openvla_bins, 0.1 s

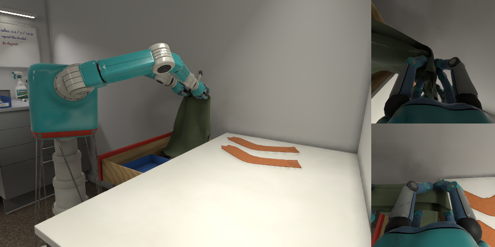R 114 -166 1348, 53 31 79, 36 76 -54, 6, tips 0 -9 121, 9 0 120, 0 10 120, -10 0 120. L 14 -189 1416, 67 33 67, -21 -78 60, 5, tips 0 9 121, 11 0 121, 0 -9 119, -10 0 119. Base. Camera 1177, 2 -98 -21

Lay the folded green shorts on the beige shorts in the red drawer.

128 129 129 128 128 128 0 128 128 128 128 128 128 128 128 128 128 128 128 129 129 129 128 128 128 0 128 128 128 128 128 128 128 128 128 128 128 128 128 128 128
